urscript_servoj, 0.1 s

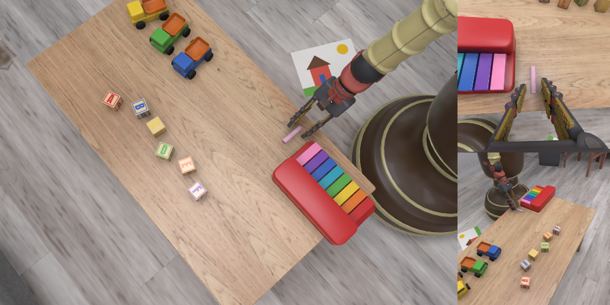R joints -39 18 88 61 -61 -23 -170, 377 397 32, 9 51 -86, 99 0 11, 36. Torso joints 52. Camera 246 801 1129, 19 -17 -97, -66 -75 1
servoj([-0.6728, 0.3153, 1.5318, 1.0638, -1.0683, -0.3978, -2.9593])
rq_move(185)
set_torso([0.052])

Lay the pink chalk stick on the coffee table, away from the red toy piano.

servoj([-0.6724, 0.3246, 1.5274, 1.0642, -1.0530, -0.4008, -2.9749])
set_torso([0.049])
